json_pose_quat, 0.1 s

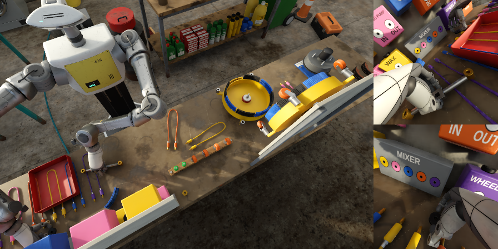R 692 -515 5, 0 31 -95, 100 -1 0, 23, tips 15 24 122, 17 78 124, 7 47 80, -11 43 72. L 514 -206 21, 0 0 -100, -95 30 0, 23, tips 15 -30 134, 25 -68 136, 6 -69 135, -11 -44 65. Base. Camera 944 83 1024, -39 22 -90, 49 87 0
{"right": {"position": [0.692, -0.515, 0.005], "rotation": [0.110, -0.700, -0.697, -0.112], "gripper": 0.023, "thumb": [0.015, 0.024, 0.122], "index": [0.017, 0.078, 0.124], "middle": [0.007, 0.047, 0.080], "ring": [-0.011, 0.043, 0.072]}, "left": {"position": [0.514, -0.206, 0.021], "rotation": [0.001, 0.592, -0.806, 0.001], "gripper": 0.023, "thumb": [0.015, -0.030, 0.134], "index": [0.025, -0.068, 0.136], "middle": [0.006, -0.069, 0.135], "ring": [-0.011, -0.044, 0.065]}, "base": [0.000, 0.000, 0.000]}

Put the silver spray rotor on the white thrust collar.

{"right": {"position": [0.692, -0.515, 0.006], "thumb": [0.015, 0.024, 0.123], "index": [0.017, 0.078, 0.123], "middle": [0.007, 0.047, 0.081], "ring": [-0.011, 0.043, 0.071]}, "left": {"position": [0.514, -0.205, 0.035], "gripper": 0.008, "thumb": [0.017, -0.051, 0.128], "index": [0.024, -0.057, 0.133], "middle": [0.006, -0.059, 0.131], "ring": [-0.011, -0.045, 0.062]}}
